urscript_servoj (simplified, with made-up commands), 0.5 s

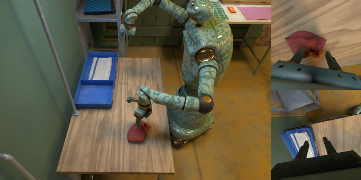R joints 130 28 -111 89 -104 89 -59, 605 -141 981, 23 0 -97, -97 0 -23, 49. L joints 78 79 -63 97 118 -111 17, 482 501 866, 4 6 -100, -57 -82 -7, 68. Torso joints 213. Base. Camera 525 1145 1796, 0 -69 -72, -100 0 1
right: servoj([2.2745, 0.4820, -1.9456, 1.5496, -1.8171, 1.5559, -1.0218])
right: rq_move(141)
left: servoj([1.3644, 1.3768, -1.0994, 1.6893, 2.0513, -1.9368, 0.3040])
left: rq_move(97)
set_torso([0.213])
set_base([0.000, 0.000, 0.0000])

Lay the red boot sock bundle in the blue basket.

left: servoj([1.2721, 1.3610, -1.1224, 1.6696, 1.9421, -1.7857, 0.2618])
